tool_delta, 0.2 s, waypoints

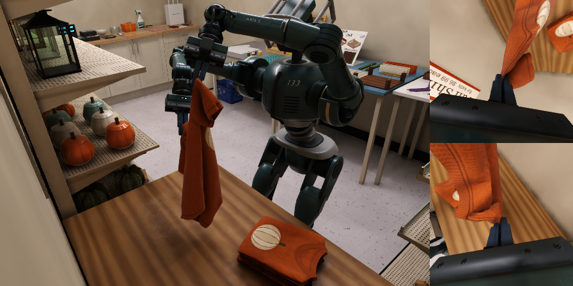R -129 434 866, 0 71 -71, -93 -26 -26, 2. L -62 244 767, -29 67 -68, 95 29 -13, 2. Base. Camera 1551, -3 49 87, 100 6 0

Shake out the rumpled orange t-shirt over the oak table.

R501510480496488493498 L500503503501503489498 B500500500
